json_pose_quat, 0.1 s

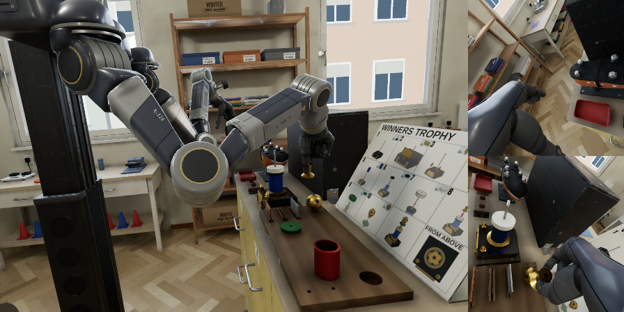R 552 -91 171, -8 12 -99, 60 80 5, 4, tips 15 32 124, 16 58 125, 7 44 65, -9 41 57, -21 40 52. L 375 429 261, 0 0 -100, -72 -69 0, 96, tips 15 12 123, 21 -106 124, 4 -106 125, -13 -107 122, -28 -104 102. Base. Camera 287 -770 361, 9 98 -20, 99 -11 -7
{"right": {"position": [0.552, -0.091, 0.171], "rotation": [0.056, -0.316, -0.946, -0.045], "gripper": 0.004, "thumb": [0.015, 0.032, 0.124], "index": [0.016, 0.058, 0.125], "middle": [0.007, 0.044, 0.065], "ring": [-0.009, 0.041, 0.057], "little": [-0.021, 0.040, 0.052]}, "left": {"position": [0.375, 0.429, 0.261], "rotation": [0.002, 0.920, -0.392, -0.001], "gripper": 0.096, "thumb": [0.015, 0.012, 0.123], "index": [0.021, -0.106, 0.124], "middle": [0.004, -0.106, 0.125], "ring": [-0.013, -0.107, 0.122], "little": [-0.028, -0.104, 0.102]}, "base": [0.000, 0.000, 0.000]}

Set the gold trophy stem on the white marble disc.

{"right": {"position": [0.538, -0.043, 0.191], "rotation": [0.062, -0.271, -0.960, -0.043], "gripper": 0.000, "thumb": [0.017, 0.045, 0.120], "index": [0.018, 0.046, 0.121], "middle": [0.007, 0.044, 0.063], "ring": [-0.010, 0.041, 0.056]}}
